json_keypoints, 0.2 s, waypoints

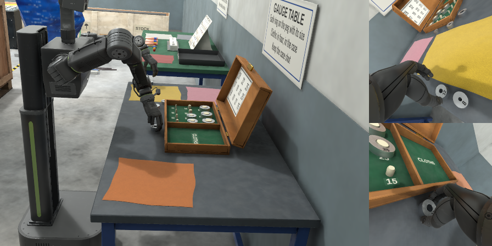R 464 -209 13, 0 0 -100, 53 -85 0, 33, tips 13 17 104, 20 63 105, 5 62 105, -8 34 50, -18 33 45. L 417 464 66, 0 0 -100, -82 57 0, 50, tips 13 -8 105, 20 -71 105, 5 -70 105, -8 -34 56, -18 -33 50. Base. Camera 471 -1783 703, 7 92 -39, 100 -5 7
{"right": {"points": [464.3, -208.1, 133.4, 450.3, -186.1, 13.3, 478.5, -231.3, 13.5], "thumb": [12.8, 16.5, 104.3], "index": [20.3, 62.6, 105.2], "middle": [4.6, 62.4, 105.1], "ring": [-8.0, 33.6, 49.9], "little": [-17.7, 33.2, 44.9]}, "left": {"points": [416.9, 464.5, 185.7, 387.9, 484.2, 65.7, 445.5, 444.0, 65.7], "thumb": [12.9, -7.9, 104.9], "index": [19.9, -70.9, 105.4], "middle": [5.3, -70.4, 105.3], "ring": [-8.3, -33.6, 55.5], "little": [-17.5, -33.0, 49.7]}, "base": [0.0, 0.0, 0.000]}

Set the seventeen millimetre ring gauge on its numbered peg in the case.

{"right": {"points": [464.4, -208.4, 153.9, 454.3, -192.5, 33.8, 474.8, -225.4, 33.9], "thumb": [14.7, 40.1, 97.3], "index": [19.0, 49.9, 102.4], "middle": [4.3, 49.9, 101.2], "ring": [-8.0, 33.7, 48.5], "little": [-17.7, 33.2, 43.6]}, "left": {"points": [416.7, 464.6, 185.8, 387.6, 484.3, 65.7, 445.3, 444.0, 65.8], "thumb": [13.0, -7.6, 104.9], "index": [19.9, -71.2, 105.4], "middle": [5.3, -70.6, 105.3], "ring": [-8.3, -33.6, 55.6], "little": [-18.0, -33.1, 49.1]}, "base": [-0.1, 0.0, 0.000]}
